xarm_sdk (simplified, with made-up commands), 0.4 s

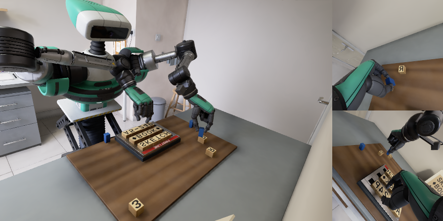R 398 20 80, 7 -3 -100, 95 31 6, 13, tips 15 27 124, 15 67 125, 6 43 73, -10 40 66, -21 39 59. L 599 148 87, 7 0 -100, -83 -55 -6, 5, tips 15 -33 124, 16 -61 125, 7 -45 63, -10 -41 57, -22 -42 51. Base. Camera 910 -423 429, -60 68 -41, 71 69 10
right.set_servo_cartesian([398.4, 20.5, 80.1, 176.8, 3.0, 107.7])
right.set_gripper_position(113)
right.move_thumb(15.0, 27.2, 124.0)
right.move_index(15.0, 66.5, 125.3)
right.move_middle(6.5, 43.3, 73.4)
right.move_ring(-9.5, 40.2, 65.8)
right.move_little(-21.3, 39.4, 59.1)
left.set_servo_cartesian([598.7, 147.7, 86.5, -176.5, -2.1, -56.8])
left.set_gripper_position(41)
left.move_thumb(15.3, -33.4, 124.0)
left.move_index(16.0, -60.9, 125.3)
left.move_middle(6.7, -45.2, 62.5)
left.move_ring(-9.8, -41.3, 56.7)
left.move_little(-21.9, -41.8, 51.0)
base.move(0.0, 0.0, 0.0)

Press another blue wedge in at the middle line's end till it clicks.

right.set_servo_cartesian([382.6, -52.0, 80.3, 179.8, 2.0, 145.1])
right.set_gripper_position(137)
right.move_thumb(14.7, 25.1, 124.4)
right.move_index(14.4, 68.5, 125.6)
right.move_middle(6.4, 43.4, 74.1)
right.move_ring(-9.5, 40.2, 66.5)
right.move_little(-21.1, 39.4, 59.5)
left.set_servo_cartesian([519.1, 91.8, 90.0, -170.4, -0.9, -83.4])
left.set_gripper_position(0)
left.move_thumb(17.3, -50.0, 118.4)
left.move_index(18.4, -44.5, 119.5)
left.move_middle(6.6, -45.3, 62.4)
left.move_ring(-9.8, -42.3, 55.7)
left.move_little(-21.6, -41.9, 50.7)
base.move(-0.1, 0.0, 0.0)
